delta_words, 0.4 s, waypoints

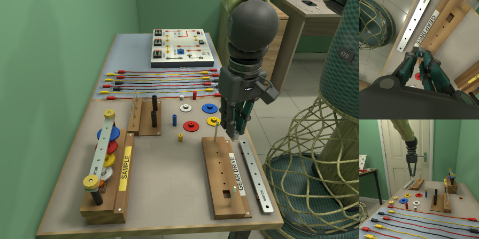R 130 378 426, 1 100 0, -95 1 -32, 14. Camera 499, 0 65 76, 100 -1 0

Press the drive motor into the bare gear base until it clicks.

R left 17 down 26 near 86 cw 13 close 14
